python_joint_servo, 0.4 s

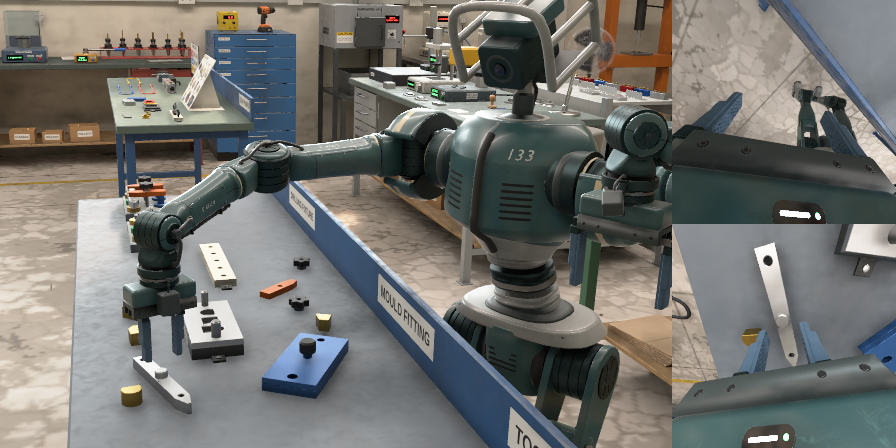R joints 89 28 -105 45 -80 78 -63, 624 -288 69, 1 1 -100, -98 18 -1, 43. L joints 148 77 -123 117 -69 105 -140, 339 359 285, 0 0 -100, 0 -100 0, 110. Torso joints 446. Base. Camera 1355 827 666, -69 -67 -27, -70 71 2
right.servo_j([1.556, 0.482, -1.825, 0.789, -1.390, 1.368, -1.096])
right.gripper.move(0.043)
left.servo_j([2.577, 1.345, -2.152, 2.049, -1.201, 1.835, -2.450])
left.gripper.move(0.110)
torso.move(0.446)
base.move(0.000, 0.000, 0.000)

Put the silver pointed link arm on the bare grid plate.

right.servo_j([1.541, 0.479, -1.825, 0.777, -1.393, 1.354, -1.105])
left.servo_j([2.576, 1.344, -2.152, 2.048, -1.201, 1.835, -2.450])
